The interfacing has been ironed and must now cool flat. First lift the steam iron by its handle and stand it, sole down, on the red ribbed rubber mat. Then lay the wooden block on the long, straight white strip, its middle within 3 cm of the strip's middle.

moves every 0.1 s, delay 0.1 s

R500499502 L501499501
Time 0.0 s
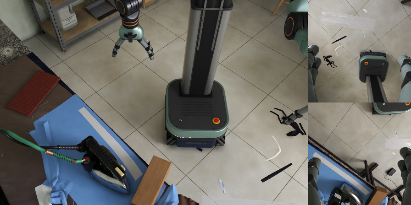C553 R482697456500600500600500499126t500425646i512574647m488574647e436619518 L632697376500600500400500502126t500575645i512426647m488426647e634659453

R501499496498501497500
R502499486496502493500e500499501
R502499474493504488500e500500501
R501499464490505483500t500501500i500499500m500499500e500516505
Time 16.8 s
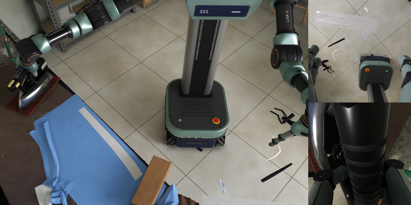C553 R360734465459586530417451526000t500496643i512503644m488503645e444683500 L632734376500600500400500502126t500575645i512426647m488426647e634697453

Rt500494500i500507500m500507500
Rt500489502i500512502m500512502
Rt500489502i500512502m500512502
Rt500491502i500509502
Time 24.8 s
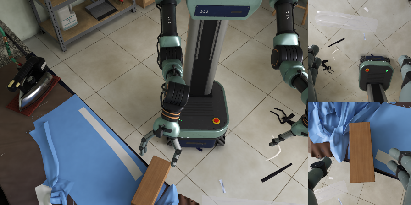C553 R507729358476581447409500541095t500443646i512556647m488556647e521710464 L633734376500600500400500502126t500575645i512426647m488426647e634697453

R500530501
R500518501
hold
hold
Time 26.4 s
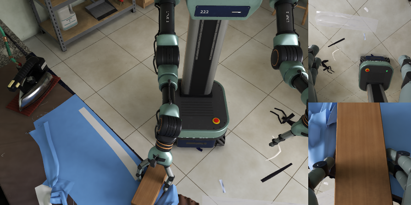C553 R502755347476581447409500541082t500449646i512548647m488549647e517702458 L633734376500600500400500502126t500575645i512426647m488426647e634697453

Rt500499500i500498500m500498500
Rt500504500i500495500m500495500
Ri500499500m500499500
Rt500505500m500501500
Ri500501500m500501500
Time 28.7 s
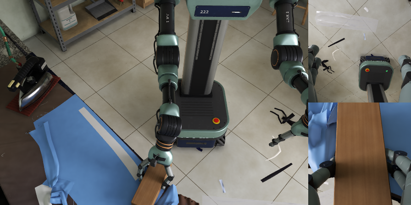C553 R502753347476581447409500541067t500459645i512544646m488544646e517703459 L633734376500600500400500502126t500575645i512426647m488426647e634697453

R500475502
R500482502
hold
hold
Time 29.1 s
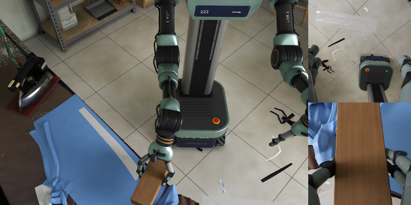C553 R502746348476581447409500541067t500459645i512544646m488544646e517703459 L633734376500600500400500502126t500575645i512426647m488426647e634697453

hold
hold
R495497508499496500500
R488497514499492500500
R480499521500488500500
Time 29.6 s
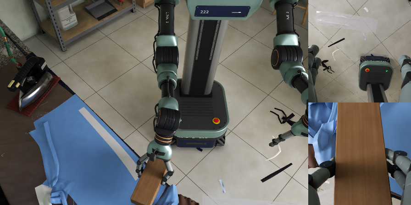C553 R500746350479581445407500536067t500459645i512544646m488544646e514707462 L633734376500600500400500502126t500575645i512426647m488426647e634697453

R477498524500485500500
R475498527500484500500
R474497528500483500500
R475498527500482500500
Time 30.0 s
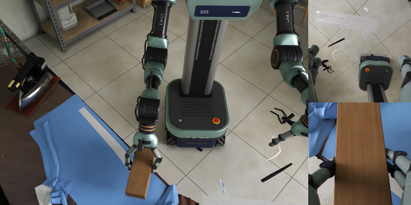C553 R490746360493581442401500513067t500459645i512544646m488544646e502716472 L633734376500600500400500502126t500575645i512426647m488426647e634697453

R474498528500482500500
R474498528500482500500
R475497527500482500500
R474497528500482500500
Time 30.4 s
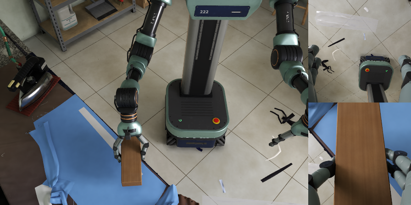C553 R479746372508581442401500486067t500459645i512544646m488544646e485717483 L632734376500600500400500502126t500575645i512426647m488426647e634697453

R473498528500483500500
R474498527500483500500
R474498527500482500500
R475497527500482500500
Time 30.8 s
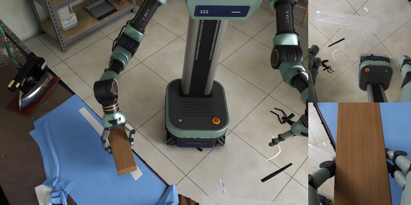C553 R468746383523581446408500461067t500459645i512544646m488544646e469713492 L632734376500600500400500502126t500575645i512426647m488426647e634697453

R474498528500482500500
R476499526500483500500
R477503525500484500500
R484511518500488500500
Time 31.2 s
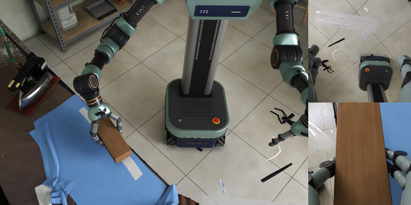C553 R457747394536581454421500439067t500459645i512544646m488544646e460706497 L632734376500600500400500502126t500575645i512426647m488426647e634697453

R491519511500493500500
R498518505
R501511503
R501504502
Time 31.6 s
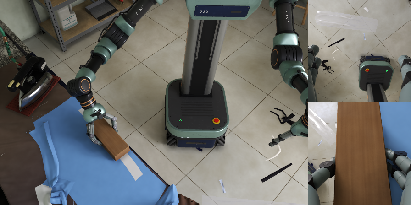C553 R455755396539581456425500434067t500459645i512544646m488544646e461707497 L632734376500600500400500502126t500575645i512426647m488426647e634697453

hold
hold
hold
R501500501t500524495i500479498m500480498
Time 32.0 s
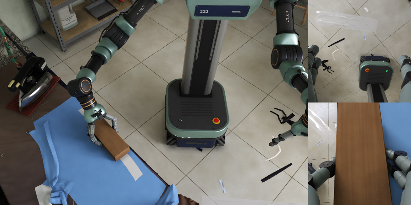C553 R455755396539581456425500434067t500460645i512544646m488544646e461707497 L633734376500600500400500502126t500575645i512426647m488426647e634697453

Rt500508499i500493500m500493500
Rt500499500i500501500m500501500
Rt500498500i500502500m500502500
Rt500497500i500503500m500503500
Rt500496500i500504500m500504500
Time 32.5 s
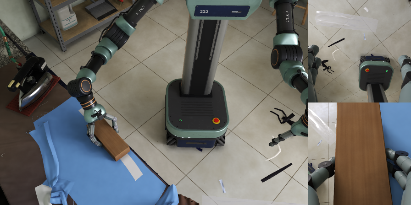C553 R455756397539581456425500434073t500456645i512547647m488547646e461707497 L632734376500600500400500502126t500575645i512426647m488426647e634697453

R501499501t500485500i500511500m500511500
Ri500509500m500509500
Rt500490500i500506500m500506500
Rt500497500m500501500
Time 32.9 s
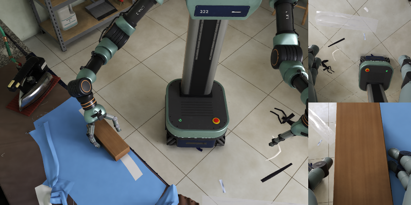C553 R455756397539581456425500434096t500443645i512556647m488556647e461707497 L632734376500600500400500502126t500575645i512426647m488426647e634697453

hold
hold
R500497502
R497489506
R493479510
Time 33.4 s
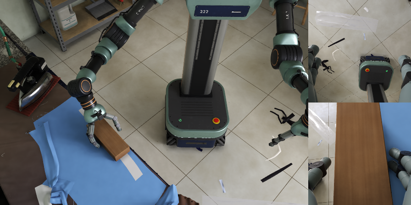C553 R454754397539581456425500434096t500443645i512556647m488556647e460707498 L632734376500600500400500502126t500575645i512426647m488426647e634697453

R489468515
R487460517
R488455516
R490455514
